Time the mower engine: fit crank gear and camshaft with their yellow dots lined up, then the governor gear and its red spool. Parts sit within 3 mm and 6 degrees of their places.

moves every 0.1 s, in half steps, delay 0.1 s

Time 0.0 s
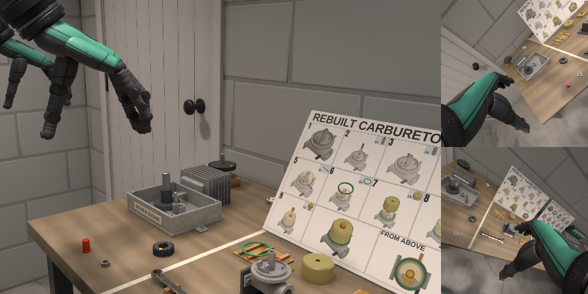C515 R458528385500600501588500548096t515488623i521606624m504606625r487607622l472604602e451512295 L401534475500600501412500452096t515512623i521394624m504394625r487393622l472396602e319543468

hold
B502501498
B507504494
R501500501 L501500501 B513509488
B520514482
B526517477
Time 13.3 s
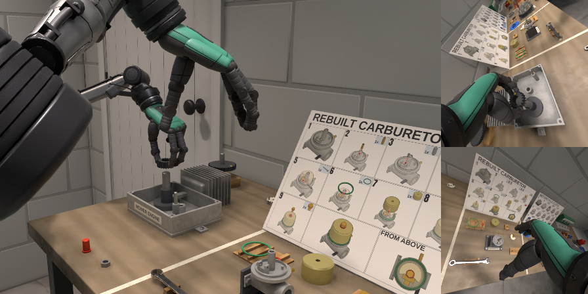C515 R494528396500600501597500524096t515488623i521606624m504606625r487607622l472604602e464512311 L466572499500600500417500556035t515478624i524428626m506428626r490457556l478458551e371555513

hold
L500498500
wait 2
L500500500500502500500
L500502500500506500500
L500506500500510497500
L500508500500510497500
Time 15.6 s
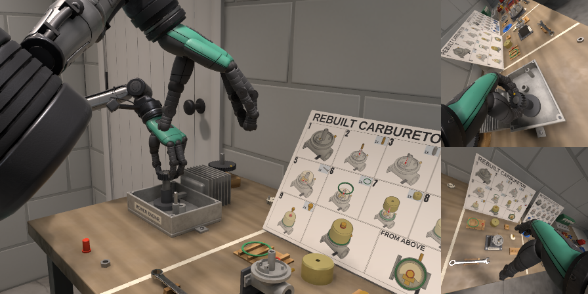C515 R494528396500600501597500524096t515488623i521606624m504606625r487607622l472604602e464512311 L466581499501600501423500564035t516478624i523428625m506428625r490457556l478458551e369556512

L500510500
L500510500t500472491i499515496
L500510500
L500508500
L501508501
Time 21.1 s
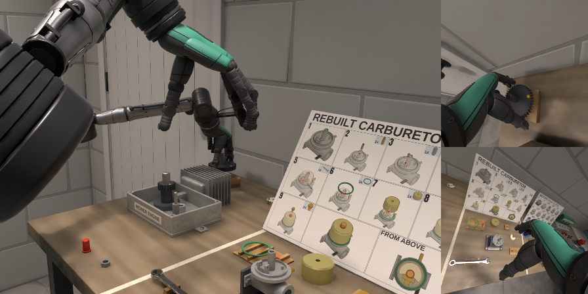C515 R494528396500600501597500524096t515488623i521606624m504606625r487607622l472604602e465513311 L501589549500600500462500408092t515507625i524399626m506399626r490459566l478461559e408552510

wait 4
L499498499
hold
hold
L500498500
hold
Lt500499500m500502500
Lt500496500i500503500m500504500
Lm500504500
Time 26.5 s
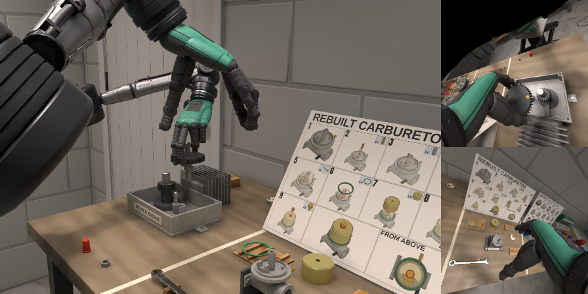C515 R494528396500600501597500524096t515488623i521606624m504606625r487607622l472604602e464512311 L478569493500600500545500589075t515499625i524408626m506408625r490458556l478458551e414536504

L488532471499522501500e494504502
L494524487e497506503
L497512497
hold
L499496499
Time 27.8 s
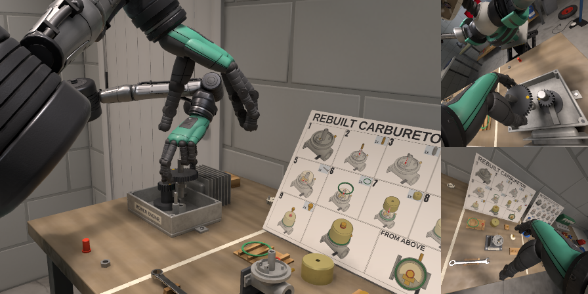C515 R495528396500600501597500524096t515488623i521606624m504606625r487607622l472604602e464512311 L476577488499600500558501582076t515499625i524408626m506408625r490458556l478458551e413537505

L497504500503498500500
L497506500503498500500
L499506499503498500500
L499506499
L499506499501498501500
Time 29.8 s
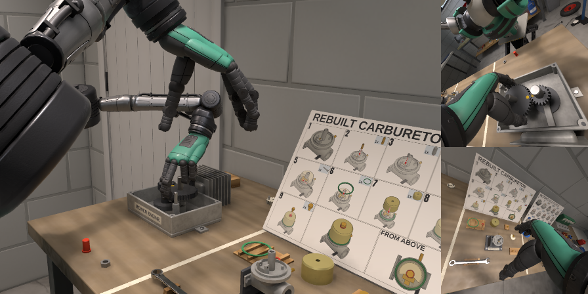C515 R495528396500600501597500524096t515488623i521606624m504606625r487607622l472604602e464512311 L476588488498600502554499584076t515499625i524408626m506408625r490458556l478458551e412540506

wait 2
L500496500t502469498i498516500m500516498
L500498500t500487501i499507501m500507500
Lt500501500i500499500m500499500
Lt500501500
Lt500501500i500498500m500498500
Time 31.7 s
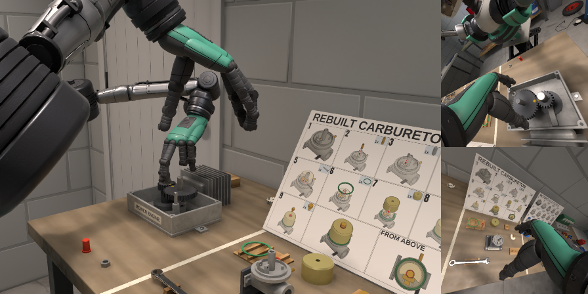C515 R494528396500600501597500524096t515488623i521606624m504606625r487607622l472604602e464512311 L476576488500600500554500584092t515507625i524399626m506400626r490460564l479462558e411537506

Lr500500502l500499501
L500498500t500499500i500501500m500502500
L508492503500498500500t500493500i500507500m500508500
L519484507500492500500t500490500i500510500m500511500
L544486517500474500500t500490499i500509499m500511499
L566492527500454500500t500491499i500509499m500512499e540492478
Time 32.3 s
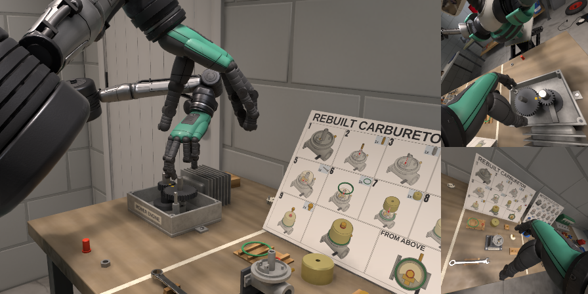C515 R494528396500600501597500524096t515488623i521606624m504606625r487607622l472604602e464512311 L479574489500600500550500587075t515498625i524408626m506408626r490460566l478461559e413537505

L575500530499438501500t500490500i500510500m500512500e535496480
L572506530500426500500t500499500i500501500m500501500e523502490
L569510530500422500500t500489500i499505500m500504500r500500499l501500499e510508496
L569512530500420500500t500499500i500502500m500502500r500500499l501500500e507512502
L572512530501420499500t500496500i500505500m500504500r499500500e501510504
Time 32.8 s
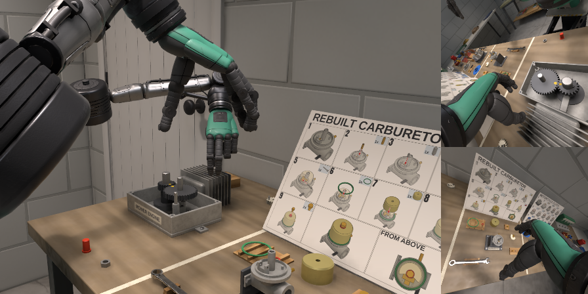C515 R494528396500600501597500524096t515488623i521606624m504606625r487607622l472604602e464512311 L500576498499600499482501598051t515486624i523418625m506420625r490460566l479461559e421537501

L569514530501420499500t500496500m500502500r500500501
L569516530500422500500t501482497i499508499m500507498r500500498l500500499
L569516530500422500500t500499500i500502500m500501500r501500500l500500501
L568520528501420499500
L568524528501420499500r500500501l500500501e503490497
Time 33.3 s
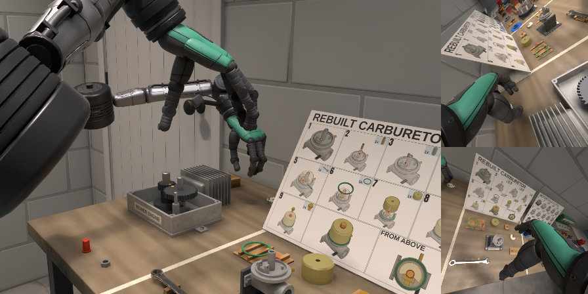C515 R494528396500600501597500524096t515488623i521606624m504606625r487607622l472604602e464512311 L518580506499600499421499561042t516481624i524423625m506424625r491460566l479461560e423539500

L571528528501422499500e516496485
L571534528501426499500e531506481
L561550524501444499500e537516478
L548552519500466497500
L525548510501484499500
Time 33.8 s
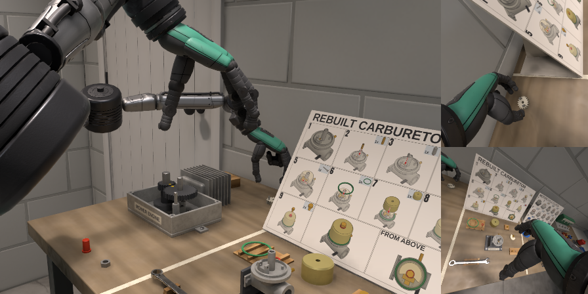C515 R494528396500600501597500524096t515488623i521606624m504606625r487607622l472604602e464511311 L534589512499600499401499512047t515484625i524422626m506423625r490460566l479461560e429540496

L510530505501494499500
hold
L497502500
hold
L500500500
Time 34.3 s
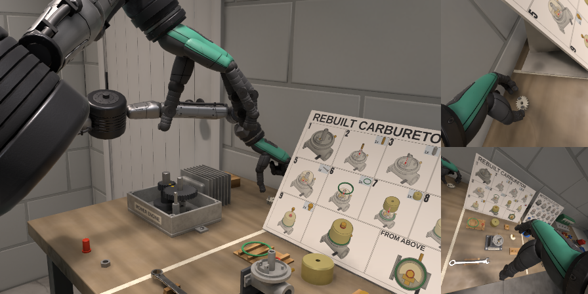C515 R494528396500600501597500524096t515488623i521606624m504606625r487607622l472604602e464512311 L536595513500600500400500508047t515484625i524422626m506423625r490460566l479461560e432543495

hold
hold
hold
L499510501
L497522503
L497530503
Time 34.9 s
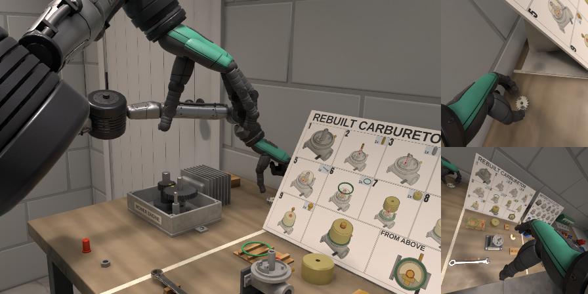C515 R494528396500600501597500524096t515488623i521606624m504606625r487607622l472604602e464512311 L536596513500600500400500508047t515484625i524422626m506423625r490460566l479461560e432543495

L499528501
L499520499
L501510499
L500504500
hold
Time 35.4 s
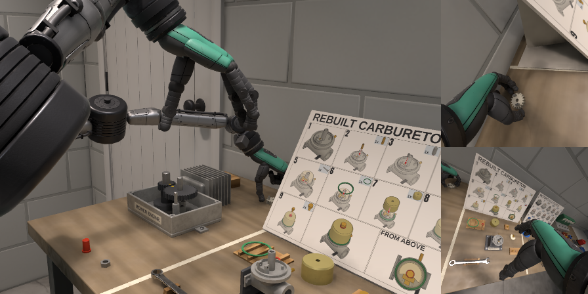C515 R494528396500600501597500524096t515488623i521606624m504606625r487607622l472604602e464512311 L536602514500600500400500508047t515484625i524422626m506423625r490460566l479461560e432546495

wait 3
Lt500494500i500505500m500504500
hold
Lt500494500i500506500m500504500
Lt500495500i500506500m500504500
Lt500495500i500506500m500504500
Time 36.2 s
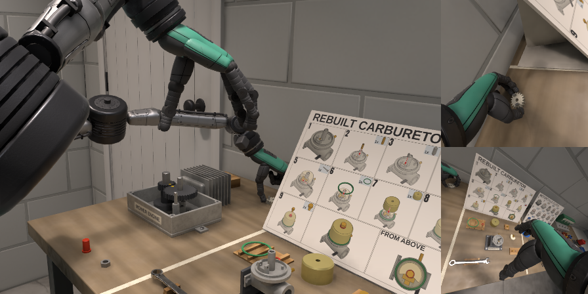C515 R494528396500600501597500524096t515488623i521606624m504606625r487607622l472604602e464512311 L536602514500600500400500508037t515479625i524428626m506427625r490460566l479461560e432546495

Lt499500500i500501500m500504501
Lm500504500
Lt500495499i499504499m500501500
Lt501487497i499508498m500503498r500500498l500500498
Lt502480496i499510498m500505498r500500497
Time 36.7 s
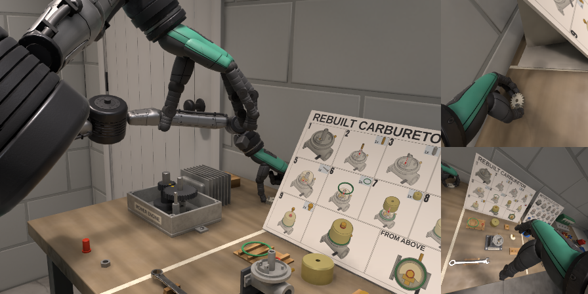C515 R494528396500600501597500524096t515488623i521606624m504606625r487607622l472604602e464512311 L536602514500600500400500508034t515479625i524430626m506430626r490460566l479461560e432546495

L500494500t502480495i499510498m500507497l501500497
L499482499r500500497
L495462494t501482496r500500497l501499498
L484440488i499511497l500500498e477460510
L465430478r500500497l500500498e455454524
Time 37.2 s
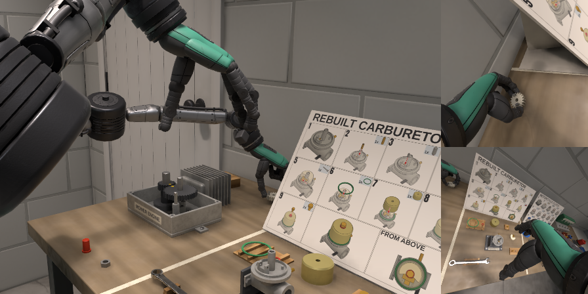C515 R495528396500600501597500524096t515488623i521606624m504606625r487607622l472604602e464512311 L534595512500600500400500508031t515477624i524431626m506430625r490460561l479460556e429542496

L443432465e427458535
L428442454t502482496r500499497l500499498e415466540
L420456448501500501500e414484539
L416466444e414500536
L413472444r499499498l500499498e419512532
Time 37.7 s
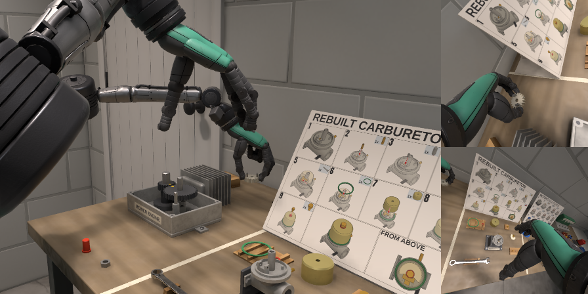C515 R494528396500600501597500524096t515488623i521606624m504606625r487607622l472604602e464512311 L516581500501600501400501507031t515477625i524431625m506431625r490459558l479459553e407535507

L413478444e425520527
L413482444e434526521
L413482444t503482496r500498499e437534519
L411484445
L413488444
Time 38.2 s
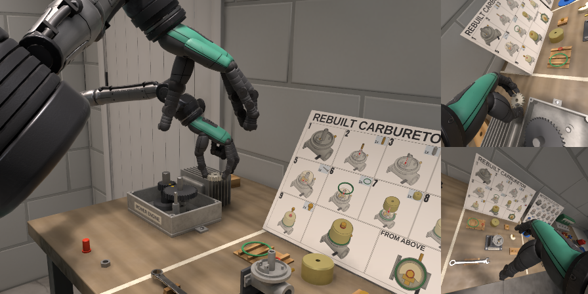C515 R494528396500600501597500524096t515488623i521606624m504606625r487607622l472604602e464512311 L495576486501600501400501507031t515477625i524431625m506431625r490458556l478458551e392541512

L416490444500500503500
L426496453
L445504465
L466510479
L484512490
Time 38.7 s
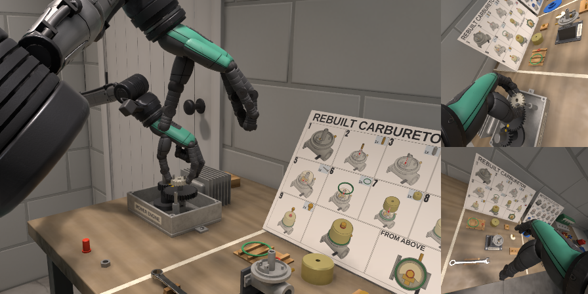C515 R494528396500600501597500524096t515488623i521606624m504606625r487607622l472604602e464512311 L476576474501600501400501507031t515477625i524431625m506431624r490457556l478458551e378550513

L495510497
hold
hold
hold
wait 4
L500502500499500501500
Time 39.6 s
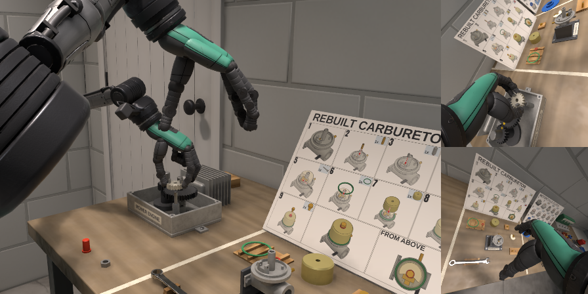C515 R494528396500600501597500524096t515488623i521606624m504606625r487607622l472604602e464512311 L475577473500600500400500507031t515477625i524431625m506431624r490457556l478458551e378550513

L500506500497498503500
L500508500496498504500
L500508500
L500508500499500501500
L500510500
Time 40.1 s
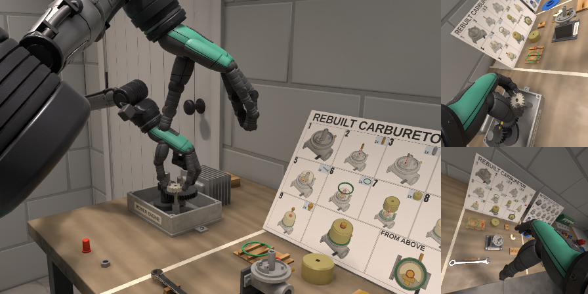C515 R494528396500600501597500524096t515488623i521606624m504606625r487607622l472604602e464512311 L475579473498600498400498506031t515477625i524431625m506431624r490457556l478458551e378550513

L500510500
L500508500
L500508500
L500510500
L500510500
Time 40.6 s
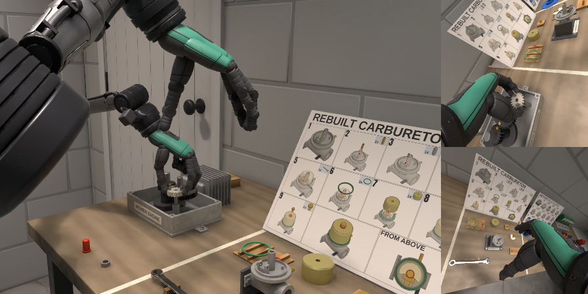C515 R494528396500600501597500524096t515488623i521606624m504606625r487607622l472604602e464512311 L475582473498600498400498506031t516477625i524431625m506431624r490457556l478458551e378551513

L500508500
L500508500
L500508500
L500510500
L500510500
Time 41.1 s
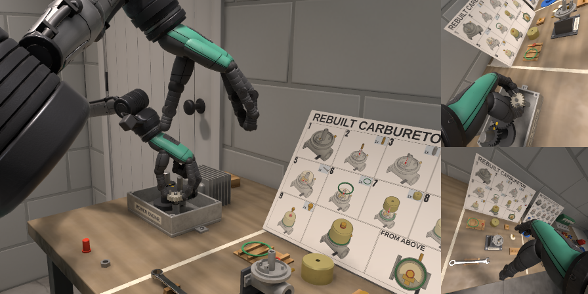C515 R494528396500600501597500524096t515488623i521606624m504606625r487607622l472604602e464512311 L475585473498600498400498506031t516477625i524431625m506431624r490457556l478458551e377552513

L500508500
L500508500
L500508500500502500500
L500508500
hold
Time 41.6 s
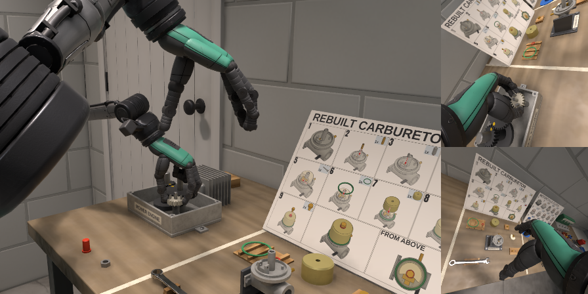C515 R494528396500600501597500524096t515488623i521606624m504606625r487607622l472604602e464512311 L475587473497600498400498507031t516478625i524431625m506431624r490457556l478458551e377553513

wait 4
L500502500
hold
hold
Lt502486497i499507498m500504499
Lt501495500i499503500m500501500
Lt500501500i500499500m500499500
Lt500501500i500499500m500499500
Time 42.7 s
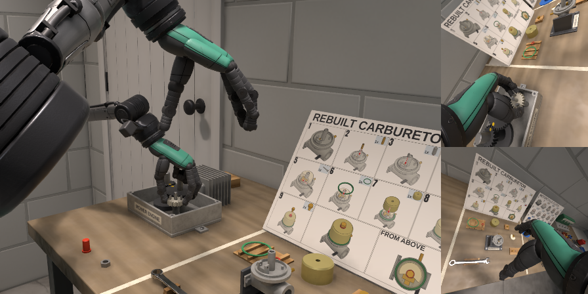C515 R494528396500600501597500524096t515488623i521606624m504606625r487607622l472604602e464512311 L475587473498600498400498507034t516479625i524430626m506430625r490457556l478458551e377553513

Lt500501500i500498500m500498500
Lt500502500i500498500m500497500
Lt500505500i500494500m500495500r500501501l500501501
Lt499504500r500501502l500501504
Lt499502500r500502506l500501503
Lm500499501r500501504l501501505
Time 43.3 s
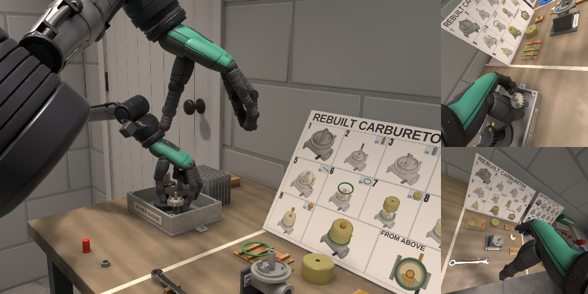C515 R494528396500600501597500524096t515488623i521606624m504606625r487607622l472604602e464512311 L475587473497600498400498507044t516484625i524425626m506425625r490458557l478459552e377553513

L500498500t500499500r500503504l501501504
L500488500r500502503l501501504
L497474500i499500500r500501503
L488456492500508500500
L475448484500520500500r500500502l500500501
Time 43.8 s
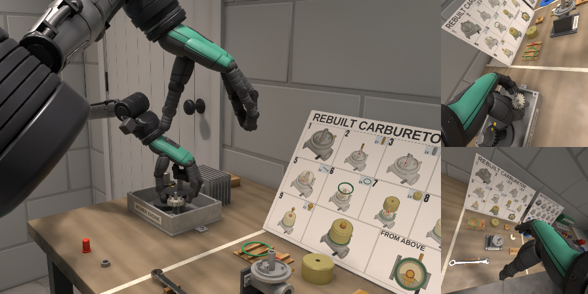C515 R494528396500600501597500524096t515488623i521606624m504606625r487607622l472604602e464512311 L475584473497600498400498508044t515483625i524423626m506424626r490461564l479461559e377552513

L463462476500544500500r500499502
L455482470500564500500
L454496469499574499500
L456502472499576499500
L458506473499576499500
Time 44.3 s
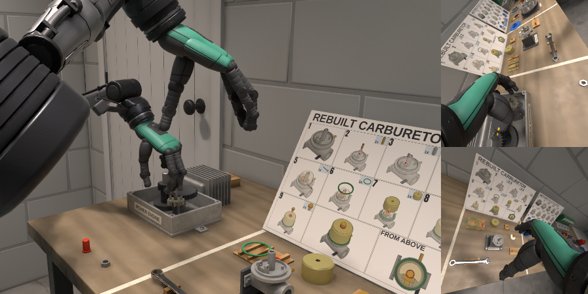C515 R494528396500600501597500524096t515488623i521606624m504606625r487607622l472604602e464512311 L464577466498600499417498555044t515483625i523423626m506424626r490460566l478461560e373554513

L459506472499576499500
L459506472500576500500
L459508472500576500500
L459510472499574499500
L459510475499574499500
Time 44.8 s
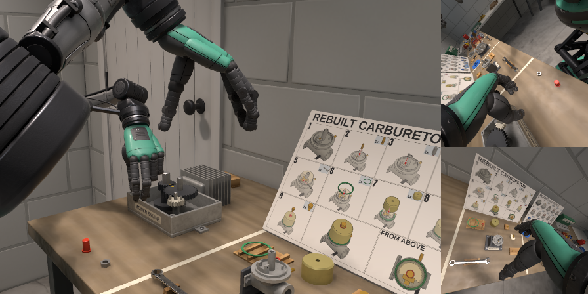C515 R494528396500600501597500524096t515488623i521606624m504606625r487607622l472604602e464512311 L454579460499600501466499594044t515483625i523423626m506424626r490460566l478461560e376553513

L459510475499576501500e534476499
Re503502500 L461510473499576501500e538470498
L461512473500574500500
L461514473500574500500
L459516472499574501500
